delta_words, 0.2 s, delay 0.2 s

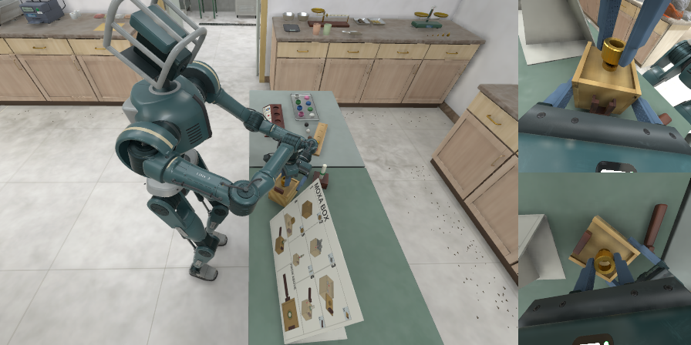R 129 785 677, 0 100 1, -27 -1 96, 33. L 149 841 707, -53 41 -74, -82 -1 58, 93. Base. Camera 894, 2 74 67, 100 -2 0

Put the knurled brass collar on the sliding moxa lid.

R left 1 down 12 near 1 close 4 L down 1 tipaway 0 close 6 B500500500
